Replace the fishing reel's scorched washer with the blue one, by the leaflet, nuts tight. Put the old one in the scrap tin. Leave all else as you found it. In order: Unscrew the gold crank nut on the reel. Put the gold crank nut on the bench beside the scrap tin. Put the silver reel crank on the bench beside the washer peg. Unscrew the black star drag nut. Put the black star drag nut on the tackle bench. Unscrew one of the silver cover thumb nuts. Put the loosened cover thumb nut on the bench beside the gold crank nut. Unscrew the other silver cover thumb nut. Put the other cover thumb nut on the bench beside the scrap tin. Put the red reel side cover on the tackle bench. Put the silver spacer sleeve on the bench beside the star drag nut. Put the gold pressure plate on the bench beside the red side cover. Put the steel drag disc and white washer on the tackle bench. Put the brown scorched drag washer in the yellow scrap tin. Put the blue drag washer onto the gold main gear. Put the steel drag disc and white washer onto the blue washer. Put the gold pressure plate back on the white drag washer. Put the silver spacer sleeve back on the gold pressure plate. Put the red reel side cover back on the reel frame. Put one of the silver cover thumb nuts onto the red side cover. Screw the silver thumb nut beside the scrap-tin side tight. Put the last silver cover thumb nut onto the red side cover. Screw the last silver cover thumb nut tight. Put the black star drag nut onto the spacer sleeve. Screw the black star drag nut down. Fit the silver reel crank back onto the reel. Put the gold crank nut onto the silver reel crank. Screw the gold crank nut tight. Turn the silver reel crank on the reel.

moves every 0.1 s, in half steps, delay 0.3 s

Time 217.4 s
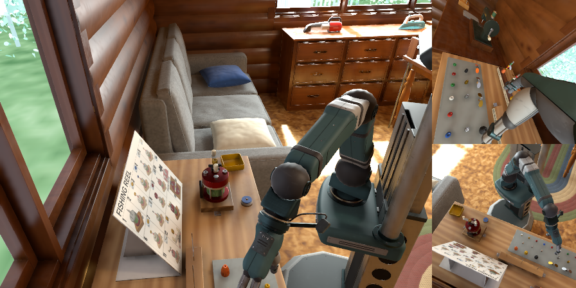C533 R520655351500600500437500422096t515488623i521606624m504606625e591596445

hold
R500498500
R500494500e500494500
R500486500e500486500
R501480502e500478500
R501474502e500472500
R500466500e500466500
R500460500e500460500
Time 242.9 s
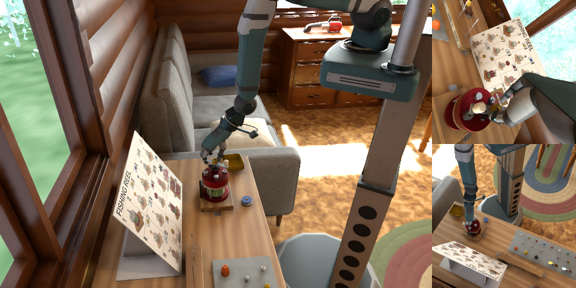C533 R491665483489597521413501451019t519520625i515565625m506544574e534526493

R527498476501492502500t502499500
R521502466500490500500
R526502465499492498500
R498502461499492498500t500499500
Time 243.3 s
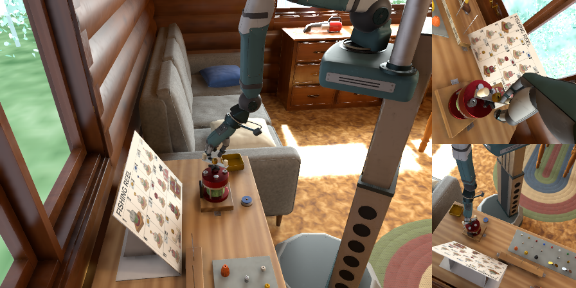C533 R495665488489597521412500453010t513530624i515565625m506544574e533526495

R462500464500494500500i501493499
R457500493500500500500i500498500
R476500524500506500500
R474498535500510500500i500501500
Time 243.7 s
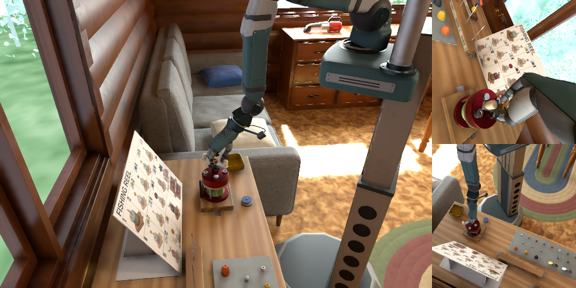C533 R496666480487597520415500447012t515528624i515566625m506544574e534526490

R470498536500508500500t493505500
R500498536498508501500t493509499
R541500534500506500500t497508499
R546500507501500502500t500502499
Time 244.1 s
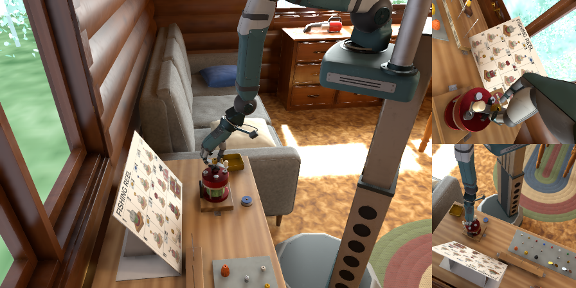C533 R491666483489597521413500451019t518521625i515565625m506544574e534526493

R526500477501492502500t501499500
R521502466500490500500
R526502465500492497500
R496500462499492498500t501499500i501494499
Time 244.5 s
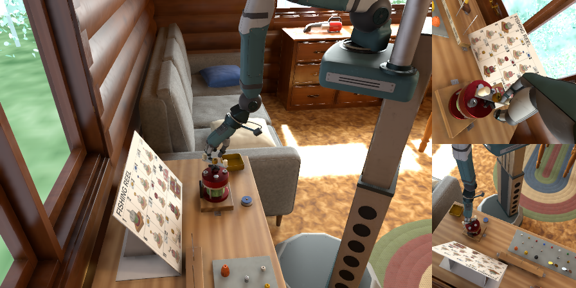C533 R496665487488597521412499452011t514530624i515566625m506544574e533526495

R460498465500494500500i501493499
R457500493500500500500i500498500
R476500524500506500500
R476500534498510501500i500501500
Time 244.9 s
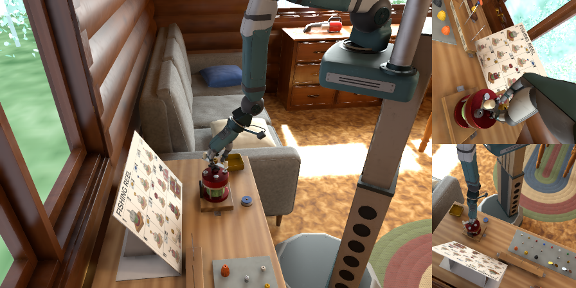C533 R496665480487597520415500447012t515528624i515566625m506544574e534526490

R471500535498508501500t492505499
R500500536500508500500t492509499
R540500535500506500500t495509499
R545498508501500502500t500502500
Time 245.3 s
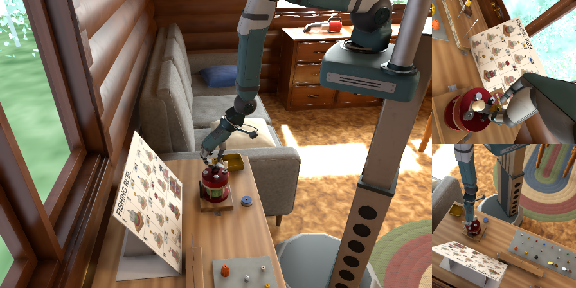C533 R491666483489597520413500451019t519520625i516565625m506544574e534526493

R526498477501492502500t502499500
R521500466500490500500
R526502465500490500500i500498500
R498502461500492500500i501494499
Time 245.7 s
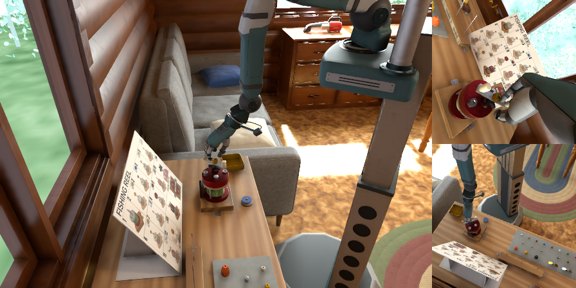C533 R496665487488597521412499452011t513530624i515566625m506544574e533526495

R462500464
R457498493499502498500
R477500523500506497500i499500500
R493500526500506500500
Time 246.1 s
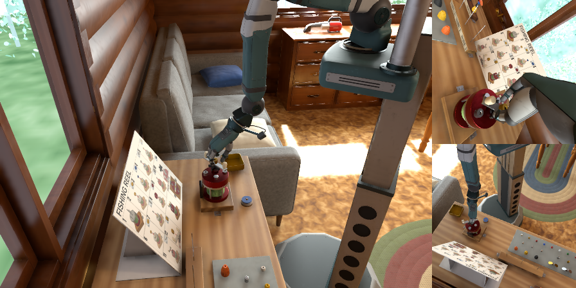C533 R496666480487597520415499447011t515528624i515566625m506544574e534526490

Rt492503499i500501500
Rt492505499
Rt493506499
R496498498t496507499
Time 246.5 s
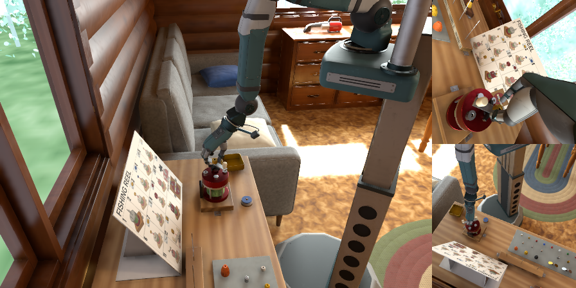C533 R493666482489597520414500450016t520524625i515565625m506544574e534526492

Rt497508498
Rt499509498
R493498501t500509498
R479498509501502502500t501509498
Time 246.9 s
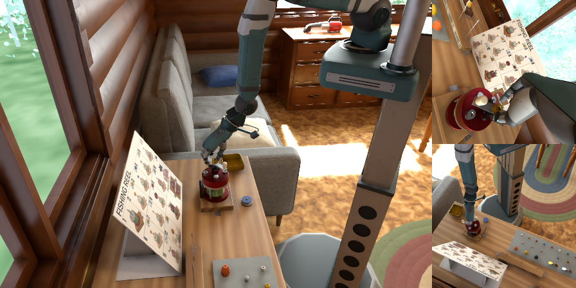C533 R492666482488597520413500450016t513524625i516566625m506544574e534526492

R472498519500506500500t502510498
R503498533500508500500t503510498
R544500537500506500500
R545498508501500502500t502497501
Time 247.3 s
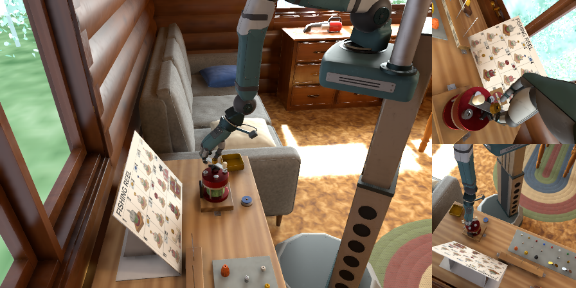C533 R490666484488597521413500451013t511527624i516566625m506544574e534527493

R524500476500492500500t501494502
R520500464500490500500
R527502466500492500500
R497500464500492500500i500495499
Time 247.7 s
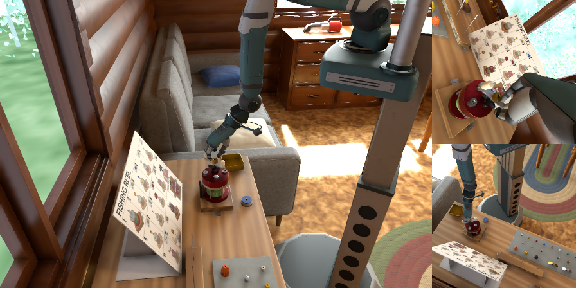C533 R496665487488597521412499452008t515532623i515567625m506544574e533526495

R462500464t500499500i500493499
R458500492499500498500i500498500
R476502524499506498500
R474498535500508500500i500501500
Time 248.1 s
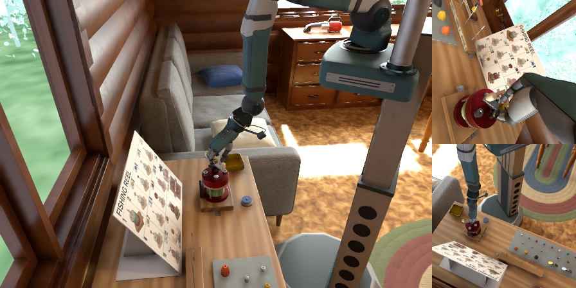C533 R496665480487597520415499447012t515529625i515566625m506544574e534526490

R469498535498508501500t493504499
R498500537500508503500t493508498
R541502536500506500500t496509498
R546498507500500500500t500502500
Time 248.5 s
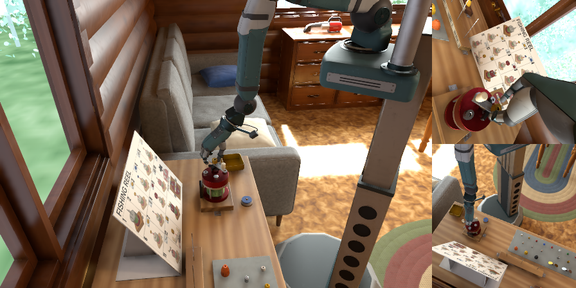C533 R491665483489597521413501451019t518521626i515566625m506544574e534526493

R524498476500492500500t502499500
R521500466500490500500
R527502466500490500500t501499500
R499502463500492500500i501495500
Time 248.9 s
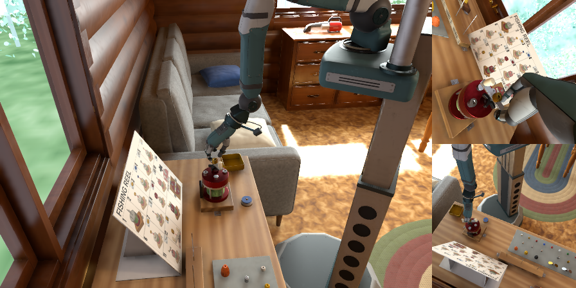C533 R496665487489597520412500453011t514529624i515566625m506544574e533526495

R462500464500494500500i501493499
R457500493499500498500i500498500
R476500524499506498500
R474498535500510500500
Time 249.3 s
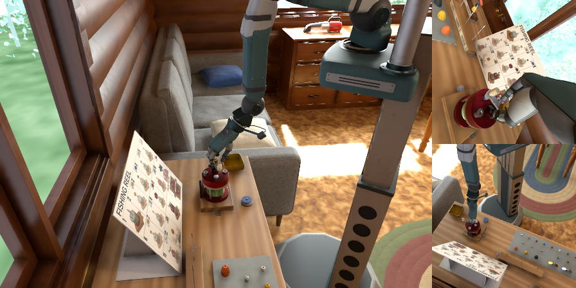C533 R496666480487597520415499447012t515528624i515566626m506544574e534526490

R469498535498508501500t492504500
R498500537500508503500t492508499
R540500535t496509499
R546500507500500500500t500502500
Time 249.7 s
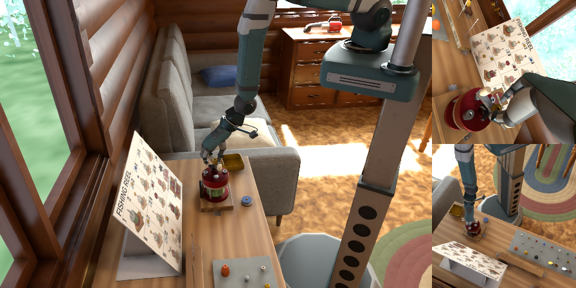C533 R491665483489597521413500451019t519521625i515566626m506544574e534526493

R527498476500492500500t502499500
R521500466502490499500
R524502466502490499500
R497502464500492500500i501495499
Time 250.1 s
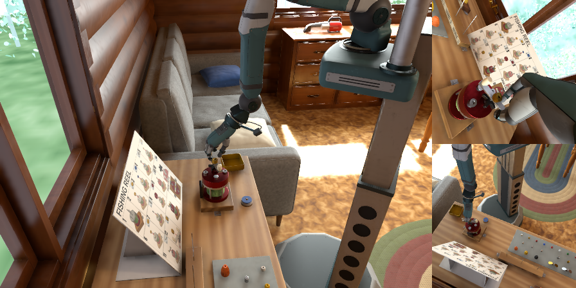C533 R496665487488597520412499453011t513529624i515566626m506544574e533526495

R463500466i501494498
R458500492499502498500i500498499
R480500523499506498500
R497498532500506500500i500501501
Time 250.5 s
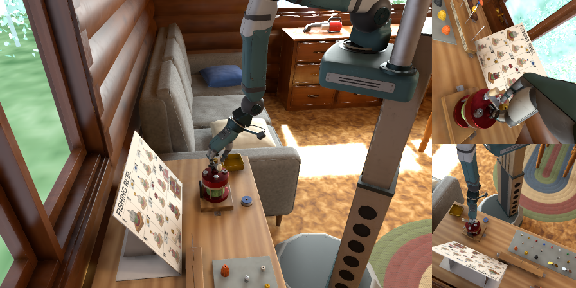C533 R496666480487597520415499447012t515528624i515566626m506544574e534526491

R507500525501504502500t493504499
R507500509t494505499
R506500501499502498500
R502498499492512496500t501501500
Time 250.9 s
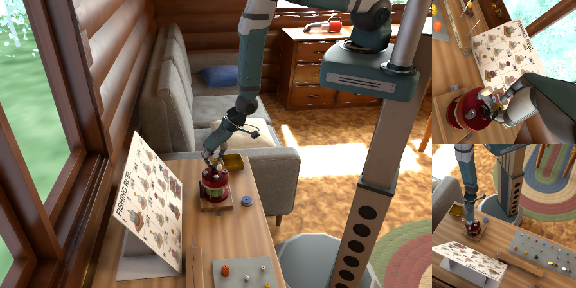C533 R493665483488597521413500450015t517525625i515566625m506544574e534526492

R500500503485522494500t502499500
R498500504484524492500
R498500504485522494500
hold
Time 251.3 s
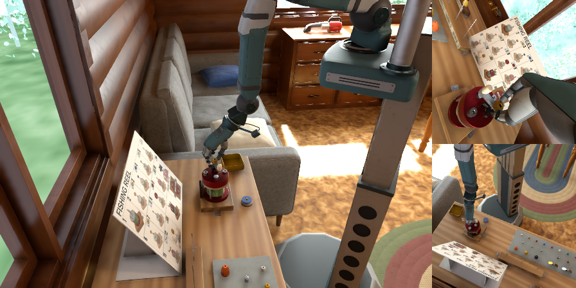C533 R494665483491598517411500455011t514528624i515566626m506544574e534526493

hold
R501500502500500500500
hold
Rt500504500i500494500
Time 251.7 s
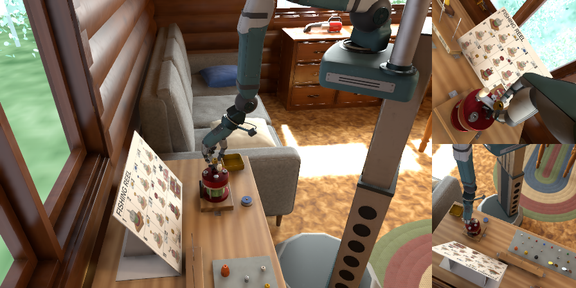C533 R494666484496599510406500466013t515527624i515566626m506544574e534526494

hold
R500500500t500501500i501493499
Rt500503499
Rt501508498i501493497m500500497
hold
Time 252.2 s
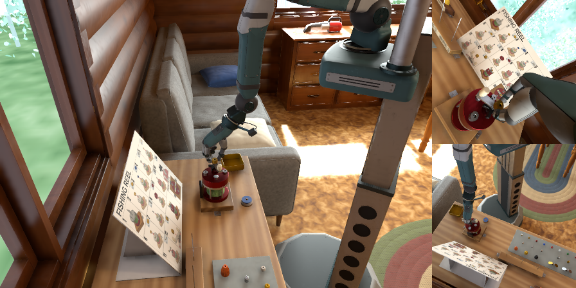C533 R494666484496599510406500466008t515529624i516561626m506544574e534526494

Rt501510498i501493498m500500497
Rm500500497
Rm500500497
Ri501492497m500500497
Rt501510497m500500497
Ri501491497m500500497
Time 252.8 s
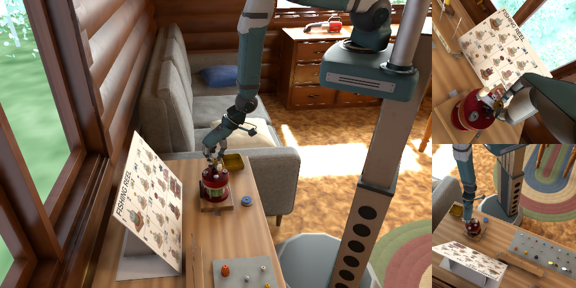C533 R494666484496599510406500466006t515530624i516559625m506544570e534526494

R500496500m500500497
R500492500t502511497m500500497
R500484500m500500497
R500472500t502513496i502489496m500501498
R502456499t503514496i502488496
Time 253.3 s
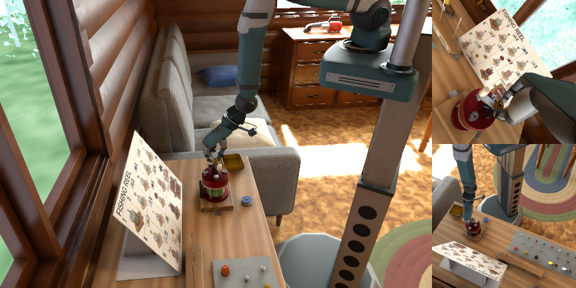C533 R494666484496599510406500466006t515530624i516559625m506544566e534526494

R503446500t502511497i502490496
R507452505499502498500i501494498
R515466516499504498500t499496503i499507503m500498512
R531486534500506500500t499497502i499504502m500498511
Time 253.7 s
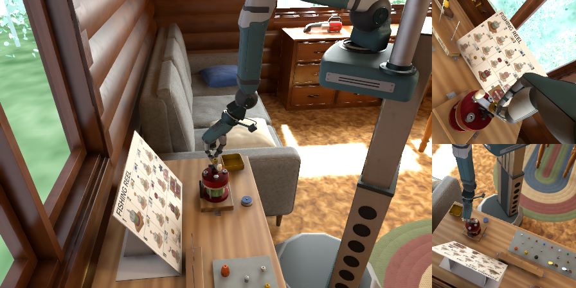C533 R494660484496599510406499466000t516540621i517551622m507545563e535521494

R548502549500510500500t500495502i499506502
R565514564500514500500t500498501
R551514552500510500500m500501501
R524508527
